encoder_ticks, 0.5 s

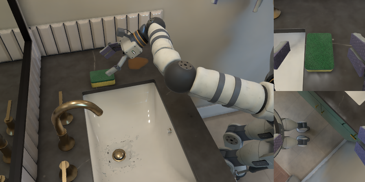R joints 170 31 87 97 -29 -84 165, 283 -13 1097, -4 43 -90, 100 -1 -5, 120. L joints 126 25 80 80 47 94 97, 636 242 889, 59 56 -58, 68 -73 0, 100. Torso joints 361. Camera 193 767 1475, 34 -58 -74, -86 -51 0
3978,2400,3039,3146,1715,1093,3924,120,3485,2329,2953,2961,2587,3115,3155,100,361

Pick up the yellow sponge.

3978,2400,3039,3146,1715,1093,3925,120,3429,2331,2925,2923,2549,3052,3175,89,361
